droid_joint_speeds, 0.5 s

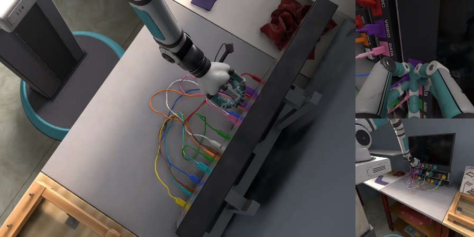R joints -11 54 105 13 -37 52, 752 99 237, 84 2 -54, 31 -83 46, 6, tips 0 -19 144, 2 -6 136, 7 4 138, -4 3 137, -19 6 142. Torso joints 875. Base. Camera 748 -245 1274, -11 19 -98, 85 53 1

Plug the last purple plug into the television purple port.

[-0.02, 0.08, 0.02, 0.01, -0.27, 0.01, 1.00, 0.000, 0.000, 0.000, 0.000, 0.000, 0.000, 0.000, 0.000, 0.000, 0.000, 0.000, 0.000, 0.000, 0.000, 0.000, 0.000, 0.000, 0.000, 0.000]
